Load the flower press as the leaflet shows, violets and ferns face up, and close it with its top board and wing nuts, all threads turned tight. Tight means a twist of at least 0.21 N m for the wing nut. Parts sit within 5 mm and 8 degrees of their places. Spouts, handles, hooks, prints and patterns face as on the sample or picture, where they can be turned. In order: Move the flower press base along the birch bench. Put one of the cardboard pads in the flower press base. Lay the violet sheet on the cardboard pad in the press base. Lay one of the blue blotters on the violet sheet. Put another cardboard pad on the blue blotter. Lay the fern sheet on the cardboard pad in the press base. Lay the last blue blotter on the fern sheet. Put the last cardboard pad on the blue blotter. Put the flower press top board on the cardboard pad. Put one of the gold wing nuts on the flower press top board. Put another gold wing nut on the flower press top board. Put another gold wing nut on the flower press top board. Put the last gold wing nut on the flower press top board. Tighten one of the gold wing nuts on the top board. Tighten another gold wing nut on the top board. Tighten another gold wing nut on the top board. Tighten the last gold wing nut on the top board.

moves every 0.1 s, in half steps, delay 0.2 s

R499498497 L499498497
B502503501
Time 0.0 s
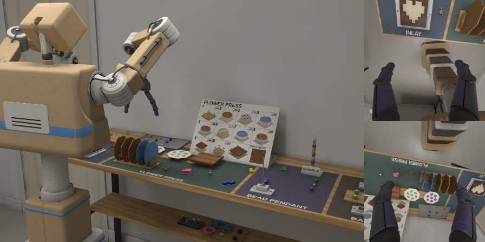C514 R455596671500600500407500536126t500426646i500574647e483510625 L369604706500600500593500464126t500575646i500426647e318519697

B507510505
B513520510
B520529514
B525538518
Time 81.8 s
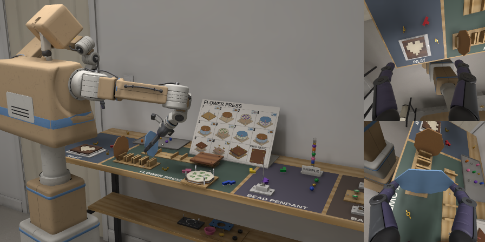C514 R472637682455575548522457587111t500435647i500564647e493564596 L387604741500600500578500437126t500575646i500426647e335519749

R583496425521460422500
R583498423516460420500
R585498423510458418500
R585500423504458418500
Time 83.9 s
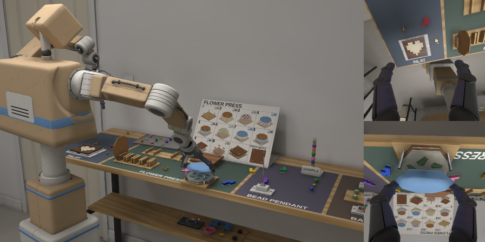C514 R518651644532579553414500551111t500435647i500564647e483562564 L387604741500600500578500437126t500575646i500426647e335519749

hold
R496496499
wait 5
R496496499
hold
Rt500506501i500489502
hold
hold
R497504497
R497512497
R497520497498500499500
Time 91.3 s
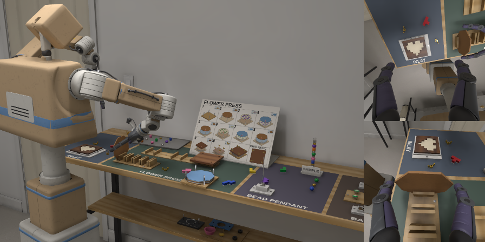C514 R425651713431562539549500587126t500425646i500574647e481583634 L387604742500600500578500437126t500575646i500426647e335519749

hold
hold
hold
R501498498
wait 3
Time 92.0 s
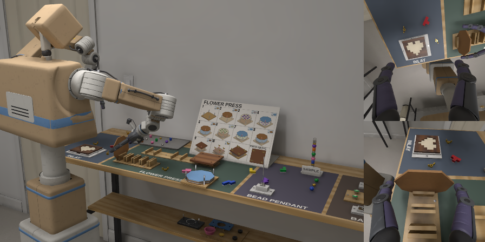C514 R426651713432562539549500587126t500425646i500574647e481583634 L387604742500600500578500437126t500575646i500426647e335519749

Rt500512500i500488500
hold
Ri500493500
Rt500500501i500499501
Rt500503502i500492503
Rt500505502i500489503
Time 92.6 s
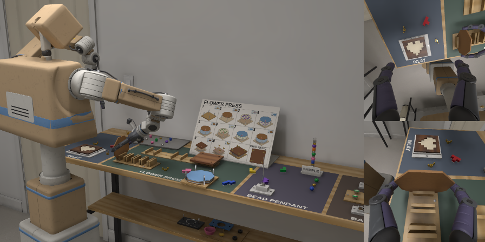C514 R426651713432562539549500587114t500435646i500566647e481583634 L387604742500600500578500437126t500575646i500426647e335519749

Rt500507501i500489502
Rt500508501
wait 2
Ri500489501
hold
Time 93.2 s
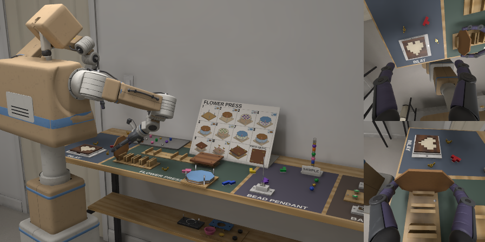C514 R426651713432562539549500587111t500436647i500564648e481583634 L387604742500600500578500437126t500575646i500426647e335519749

hold
hold
R498488499
R498476499
R499454497
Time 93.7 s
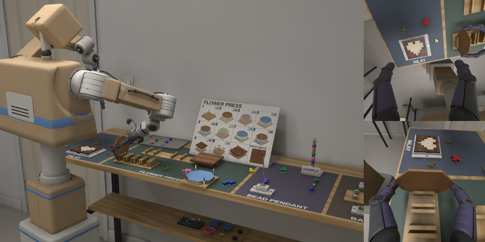C514 R426650713432562539549500587111t500436647i500564647e481582634 L387604742500600500578500437126t500575646i500426647e335519749

R502432494503500499500
R513424488505498493500
R526432476510494485500
R547456460519488473500
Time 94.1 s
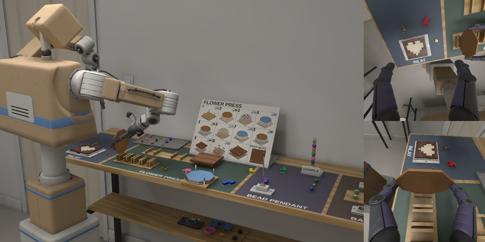C514 R427638712433563540549497587111t500436647i500564647e485577631 L387604742500600500578500437126t500575646i500426647e335519749

R567476442527484463500e533456431
R582490431531480454500e531456420
R593494424531476448500e524458415
R593496424527474446500
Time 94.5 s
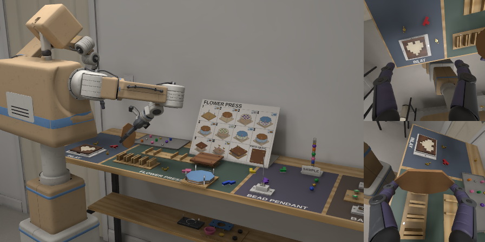C514 R441633701446571545536470589111t500436647i500564647e491567617 L387604742500600500578500437126t500575646i500426647e335519749

R596496423526474444500
R594498423522472442500
R593498426518472441500
R593498426515470439500
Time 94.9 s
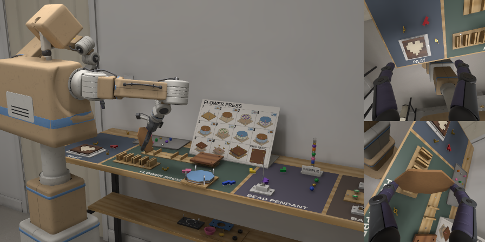C514 R462632686467579552502445584111t500436647i500564647e493561597 L387604741500600500578500437126t500575646i500426647e335519749

R593496424511470438500
R594496423507470438500
R593498424504470439500
R593500426501470441500
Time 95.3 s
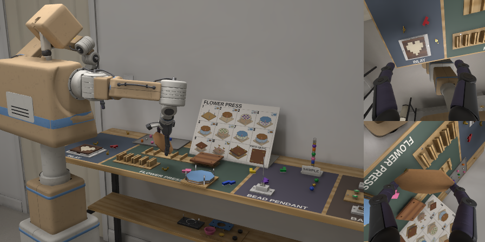C514 R486632668495583555455449573111t500435647i500564647e490559578 L387604741500600500578500437126t500575646i500426647e335519749

R593508426498470439500
R592528428493470440500
R586550432490472443500
R571566444491478451500
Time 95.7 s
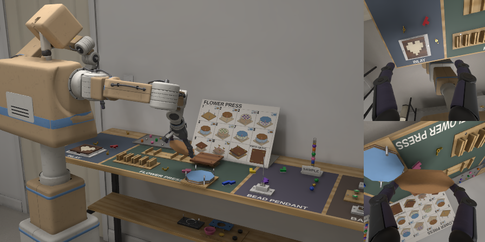C514 R504636654515582555426472562111t500435647i500564647e483559564 L387604741500600500578500437126t500575646i500426647e335519749

R557572453492482460500
R532552472494490476500
R514528486498496489500
R501510496500498494500
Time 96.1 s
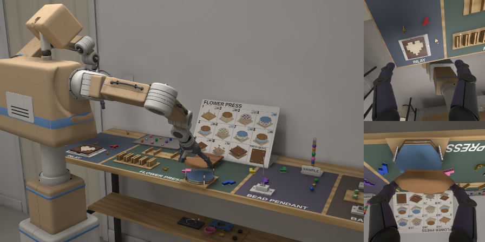C514 R518650644531579553415498552111t500435647i500564647e482561563 L387604741500600500578500437126t500575646i500426647e335519749

hold
hold
hold
hold
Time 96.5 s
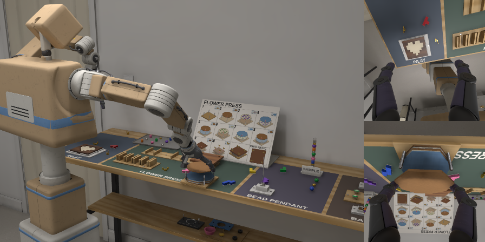C514 R518651644532578554414500551111t500435647i500564647e482562563 L387604741500600500578500437126t500575646i500426647e335519749

hold
R496496500
R495496502
hold
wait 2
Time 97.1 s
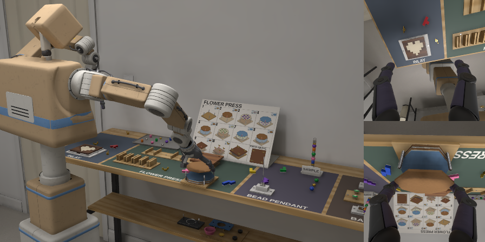C514 R518651644532578554414500551111t500435647i500564647e482562563 L387604741500600500578500437126t500575646i500426647e335519749

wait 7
R497504497
R497512497
R498518499
R498520499
R498522499
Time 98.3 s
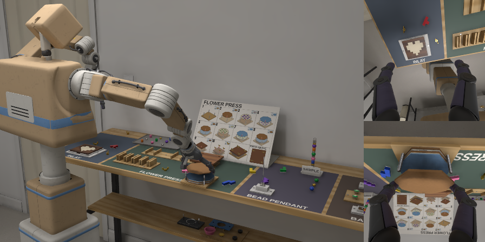C514 R518654644532578554414500551111t500435647i500564647e483563564 L387604741500600500578500437126t500575646i500426647e335519749

R496522499
R496520499
R496514500
hold
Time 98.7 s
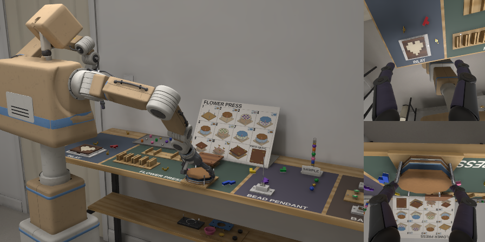C514 R518659644532578554414500551111t500435647i500564647e484565566 L387604741500600500578500437126t500575646i500426647e335519749

R498498499
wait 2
Rt500505501i500491502 Lt500495500i500506500
Rt500502501i500497501 Lt500488500i500512500
Rt500499500i500501500 Lt500488500i500512500
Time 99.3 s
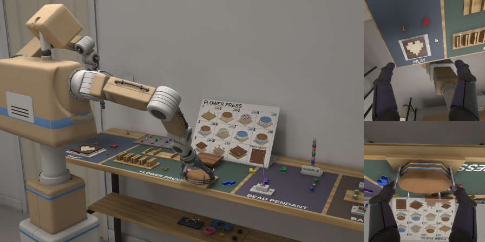C514 R518660644532578554414500551111t500435647i500564647e484565567 L387604741500600500578500437126t500574646i500426647e335519749

Rt500497500i500503500 Lt500490500i500511500
Rt500495500i500505500 Lt500493500i500511500
Rt500492500i500508500 Lt500495500i500511500
Lt500495500i500504500
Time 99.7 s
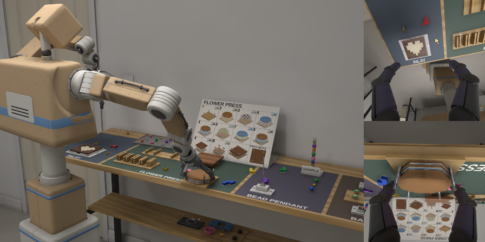C514 R518660644532578554414500551119t500432647i500567647e484565567 L387604741500600500578500437098t500558646i500443647e335519749

Rt500497499 Lt500494500i500504500
Ri500501500 Lt500499500i500504500
Lt500492501i500521499
Lt500498500i500501500
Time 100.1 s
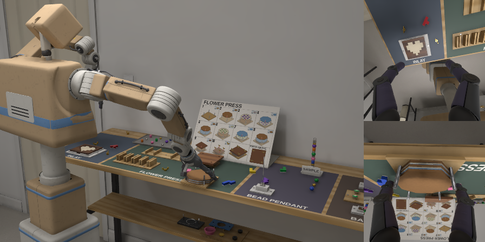C514 R518660644532578554414500551126t500426646i500574647e484565567 L387604741500600500578500437086t500553646i500450647e335519749

Lt500497500i500501500
Lt500501499i500491500
Lt500500499
hold
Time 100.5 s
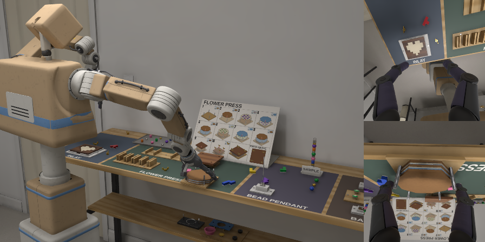C514 R518660644532578554414500551126t500426646i500574647e484565567 L387604741500600500578500437076t500549647i500456647e335519749

hold
R497490501
R497468501
R498448506
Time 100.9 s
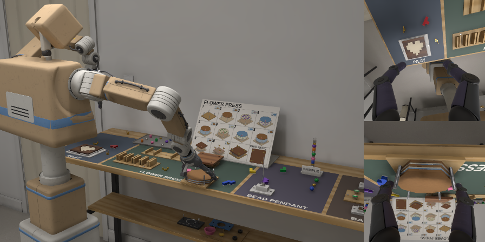C514 R518659644532578554414500551126t500426646i500574647e484565567 L387604741500600500578500437081t500549646i500452647e335519749

R502442522497500501500
R507446548495500502500
R517464579494498504500
R522484605492498503500
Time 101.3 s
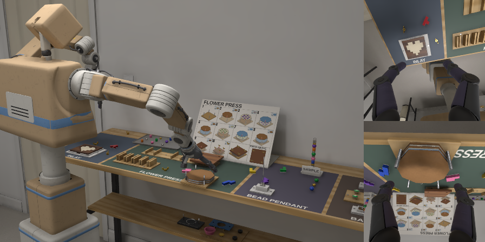C514 R519649649531579552414500551126t500426646i500574647e484562566 L387604741500600500578500437081t500549646i500452647e335519749

R523494618492498503500e543510623
R525494625492498503500
R525494625492498505500
R522496620492500505500
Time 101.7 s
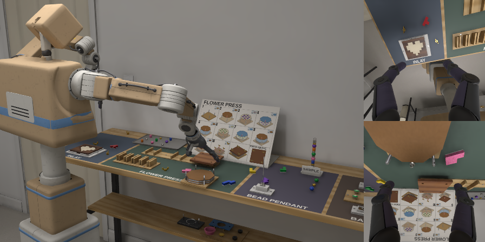C514 R525648676527583548413500550126t500426646i500574647e492564590 L387604742500600500578500437081t500549646i500452647e335519749

R518502603492500503500
R513512578
R509518550496500500500
R503520525498500499500
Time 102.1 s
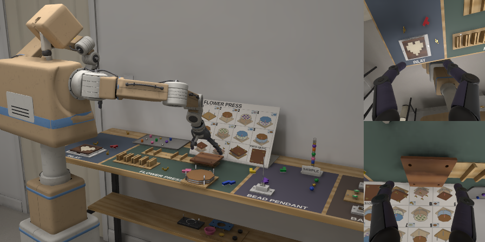C514 R529650696524586544413499549126t500426646i500574647e492567615 L387604742500600500578500437081t500549646i500452647e335519749

R500512506
hold
hold
hold
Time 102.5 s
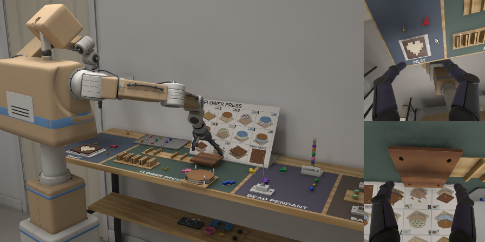C514 R530653698524587544413499549126t500426646i500574647e490569621 L387604741500600500578500437081t500549646i500452647e335519749

hold
hold
L494496498
hold
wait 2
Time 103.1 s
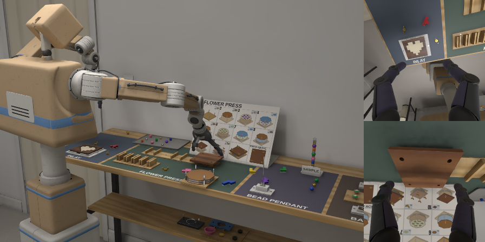C514 R530653698524586544413500549126t500426646i500574647e490569621 L387604741500600500578500437081t500549646i500452647e334519749

R496506500
R496516500 L496498499
R496522500
R496524500
R496524499
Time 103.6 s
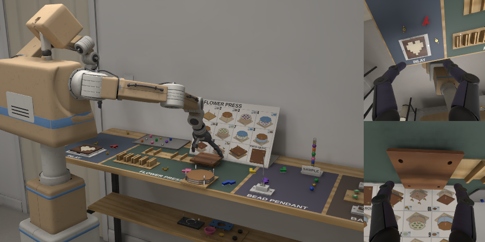C514 R530655698524587544413500549126t500426646i500574647e489571622 L387604741500600500578500437081t500549646i500452647e334519749

R496518499
R496508499
hold
hold
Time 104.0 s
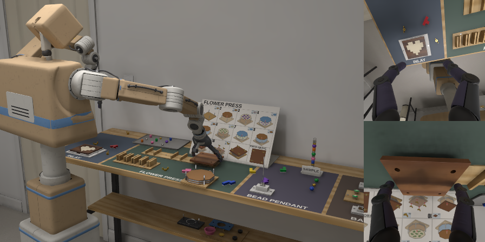C514 R529661698524587544413500549126t500426646i500574647e488574623 L387604741500600500578500437081t500549646i500452647e334519749

hold
Rt500506500i500490499
hold
Rt500505500i500497499
Rt500503501i500498501
